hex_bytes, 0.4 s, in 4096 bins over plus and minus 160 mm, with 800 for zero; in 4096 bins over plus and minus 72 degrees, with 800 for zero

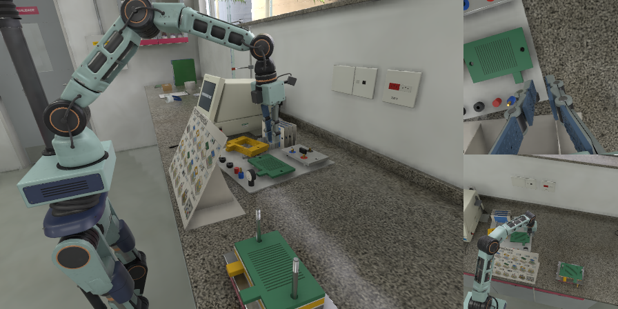R 118 298 799, 11 99 7, 47 0 -88, 19. Base. Camera 498, -3 41 91, 100 7 0

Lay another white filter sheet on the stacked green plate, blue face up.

B0C3988AA7F18615ABDC9800800800
